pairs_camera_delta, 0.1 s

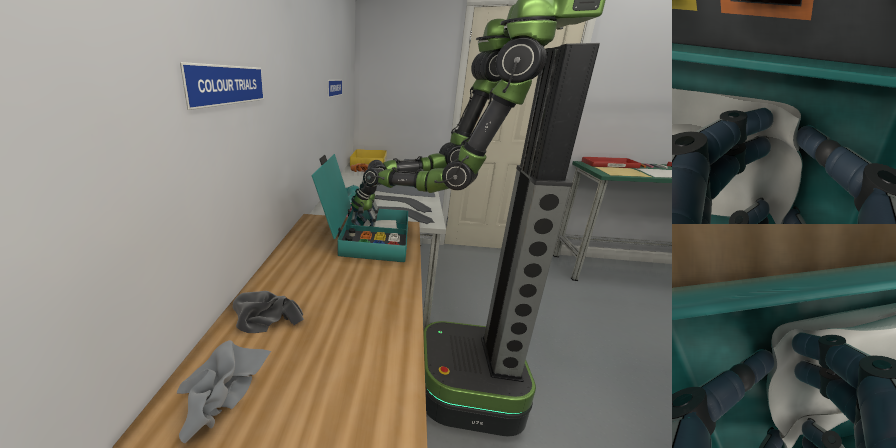R 149 -20 1612, 16 94 30, 96 -9 -25, 13, tips 0 -16 145, 12 14 146, -12 15 146. L 131 16 1528, 18 90 39, -96 8 26, 18, tips 0 18 146, 12 -16 147, -12 -17 147. Base. Camera 1494, 0 -92 -38

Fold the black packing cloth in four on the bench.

R: position x=-1 y=-1 z=+0 rotation rx=+0.1 ry=-0.2 rz=+0.4 grip=-1 thumb thumb_x=+0 thumb_y=+0 thumb_z=+0 index index_x=+0 index_y=+0 index_z=+0 middle middle_x=+0 middle_y=+1 middle_z=+0 | L: position x=+0 y=-1 z=+0 rotation rx=+0.1 ry=-0.2 rz=+0.4 grip=-1 thumb thumb_x=+0 thumb_y=-1 thumb_z=+0 index index_x=+0 index_y=+0 index_z=+0 middle middle_x=+0 middle_y=+1 middle_z=+0 | base forward=+0 left=+0 turn_left=+0.0
